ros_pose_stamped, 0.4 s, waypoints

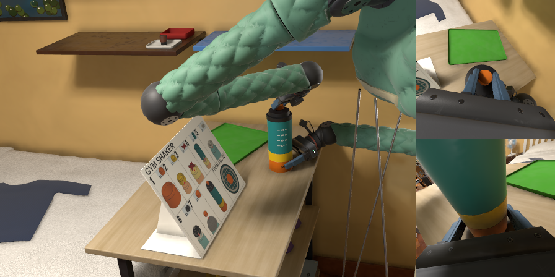R 549 103 27, 11 95 -29, 99 -11 0, 85. L 549 106 246, 74 4 -67, 6 -100 0, 30. Base. Camera -829 1044 889, 82 -39 -41, -46 -88 -9
right_pose: {position: {x: 0.5495, y: 0.1033, z: 0.0266}, orientation: {x: -0.600, y: -0.534, z: -0.443, w: 0.398}}
right_gripper: {position: 0.0848}
left_pose: {position: {x: 0.5486, y: 0.1064, z: 0.2456}, orientation: {x: -0.914, y: -0.028, z: -0.405, w: 0.012}}
left_gripper: {position: 0.0299}
base: {forward: 0.0000, left: 0.0000, turn_left: 0.000}

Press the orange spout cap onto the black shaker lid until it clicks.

right_pose: {position: {x: 0.5498, y: 0.1034, z: 0.0260}, orientation: {x: -0.600, y: -0.535, z: -0.442, w: 0.397}}
right_gripper: {position: 0.0748}
left_pose: {position: {x: 0.5500, y: 0.1058, z: 0.2487}, orientation: {x: -0.915, y: -0.028, z: -0.401, w: 0.012}}
left_gripper: {position: 0.0014}
